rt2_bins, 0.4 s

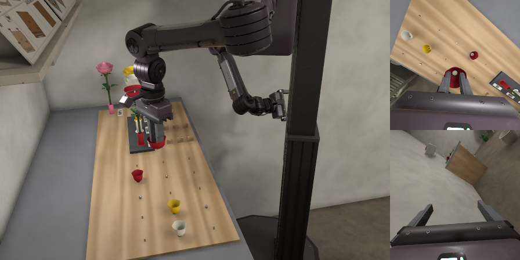R -102 -290 884, -82 -55 -18, -21 57 -79, 110. L 323 408 1060, 0 0 -100, 80 -60 0, 21. Base. Camera 13 1258 1552, 20 -86 -46, -98 -21 -4

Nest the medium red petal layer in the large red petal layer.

0 128 128 128 128 128 128 0 169 74 162 128 128 128 203 128 128 128
